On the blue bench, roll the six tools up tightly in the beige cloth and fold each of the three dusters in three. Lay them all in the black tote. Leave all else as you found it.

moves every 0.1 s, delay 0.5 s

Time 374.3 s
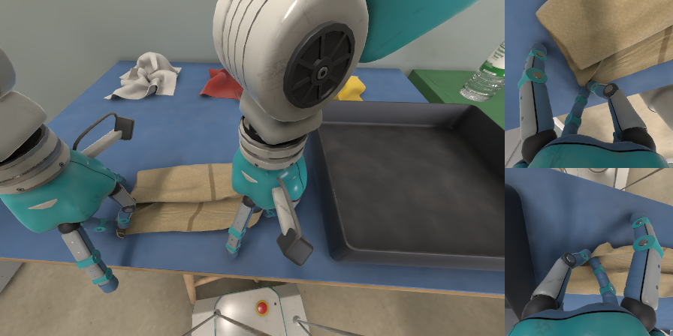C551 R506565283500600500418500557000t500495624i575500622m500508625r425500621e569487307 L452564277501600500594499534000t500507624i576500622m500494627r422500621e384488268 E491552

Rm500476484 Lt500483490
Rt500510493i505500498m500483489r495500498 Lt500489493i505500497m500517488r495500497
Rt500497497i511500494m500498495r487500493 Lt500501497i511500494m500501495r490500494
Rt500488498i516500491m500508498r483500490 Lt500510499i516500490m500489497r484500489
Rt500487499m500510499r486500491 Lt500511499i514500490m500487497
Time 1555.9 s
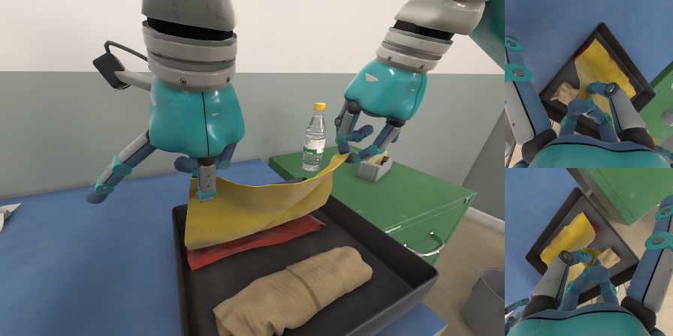C526 R536529321485594531539534415000t500497619i598500606m500509624r517500579e610508307 L484530299485594530461466585000t500504620i598500607m500491623r517500579e437439260 E474526

R501496497498500499500e501491504 L501498498498500499500
R501494497497500498500e501486506 L501498498497500499500
R501493497497500498500e501487506 L501498498497500498500
R501495497497500499500e501489504 L500497499497499498500
R501496498497500499500e502491503 L500497499498500499500
R501497499e501493502 L501498499
Re501498500
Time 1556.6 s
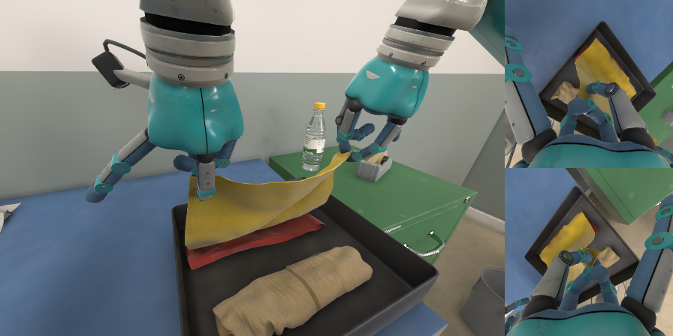C526 R536527320486595529540532414000t500497619i598500606m500509624r517500579e610504309 L484529299486595529460468586000t500504620i598500607m500491623r517500579e436440260 E474526

hold
hold
hold
hold
hold
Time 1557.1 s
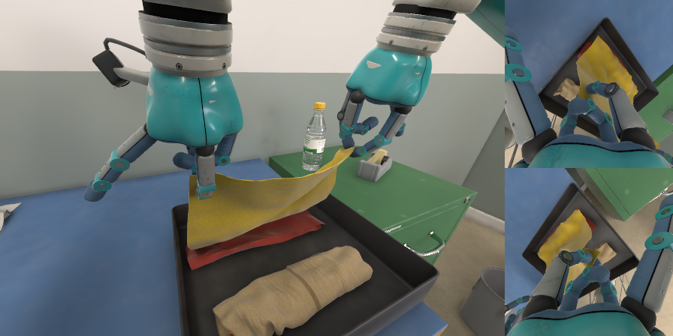C526 R537526319488596525540528413000t500497619i598500606m500509624r517500579e611500310 L484529299488596525459472587000t500504620i598500607m500491623r517500579e435440260 E474526

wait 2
R499500501501500500500 L499500502
R498502504e502495501 L498501504501500501500
R496504508502500501500e504490501 L496503507502500501500
R495506511e502495501 L495504510502500501500
R495506511502500501500 L495505511502500501500
